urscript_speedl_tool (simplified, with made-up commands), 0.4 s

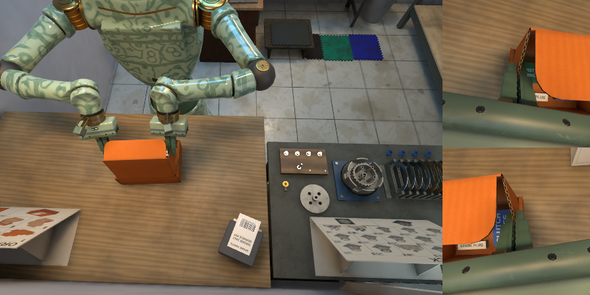R -392 813 349, 8 84 -54, -99 -1 -16, 2. L -175 813 355, -3 85 -53, -100 2 8, 2. Base. Camera 984, -1 91 41, 100 1 0

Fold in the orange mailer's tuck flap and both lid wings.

right: speedl(in_tool([-0.097, -0.025, 0.018, -0.21, 0.88, 0.33]), a=5)
right: rq_move(255)
left: speedl(in_tool([-0.097, 0.025, 0.016, 0.20, 0.88, -0.32]), a=5)
left: rq_move(255)
set_base([0.000, 0.000, 0.000])
